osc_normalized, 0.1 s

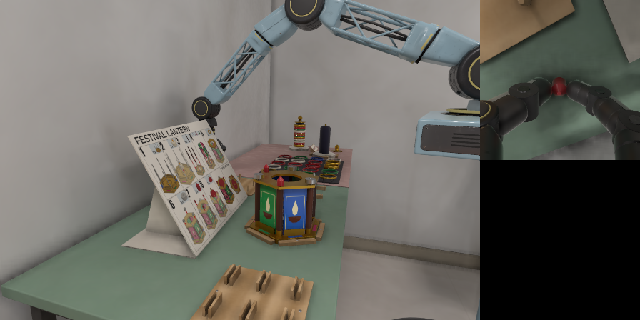R 854 153 24, 0 0 -100, 29 96 0, 14, tips 0 -20 176, 30 120 161, 0 17 178, -30 123 158. Camera 108 1027 357, 55 -81 -21, -83 -57 0

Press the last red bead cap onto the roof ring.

[0.000, 0.000, 0.000, 0.000, 0.000, 0.000, 1.00, 0.000, -0.008, -0.005, 0.000, -0.009, 0.007, 0.000, 0.002, -0.011, 0.000, -0.008, 0.004]
